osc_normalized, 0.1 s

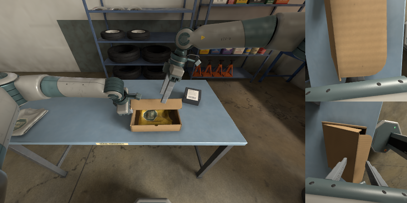R 568 -52 228, -10 27 -96, -99 0 11, 68. L 595 133 88, 38 -7 -92, -92 -9 -38, 0. Base. Head 0 42. Camera 139 0 581, 74 0 -67, 0 -100 0

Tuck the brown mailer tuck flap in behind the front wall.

[-0.002, 0.030, -0.002, 0.008, 0.037, 0.007, -0.06, 0.000, 0.000, 0.000, 0.000, 0.000, 0.000, 1.00, 0.000, 0.000, 0.000, 0.000, 0.000]
